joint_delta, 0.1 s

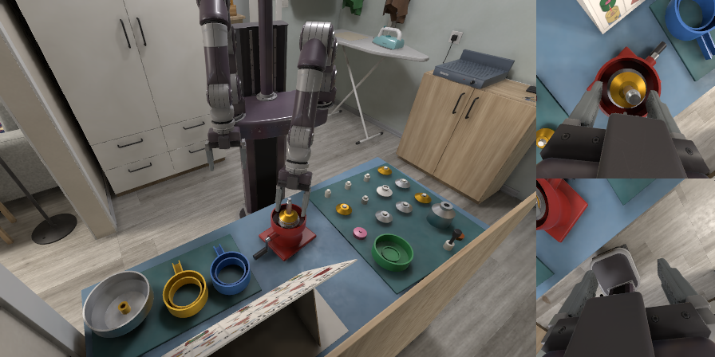R joints 12 -12 36 127 0 21 0, 310 -245 211, 14 -3 -99, -21 -98 0, 94. L joints -33 39 16 95 0 6 0, 488 -89 131, 35 -23 -91, -55 -84 0, 70. Torso joints 703. Base. Camera 1025 -317 740, -74 21 -64, 29 96 -1

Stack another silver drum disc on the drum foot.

R499500500500499500501500 L530432536577474456531500 B500500500
